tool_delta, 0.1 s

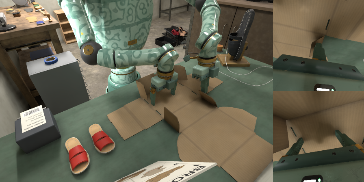R 102 487 551, 0 100 0, 83 0 55, 109. L 274 439 535, 10 98 -14, 83 0 56, 0. Base. Camera 502, -3 63 78, 100 5 0

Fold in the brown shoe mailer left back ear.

R500499511501500500501 L496531490500508502500
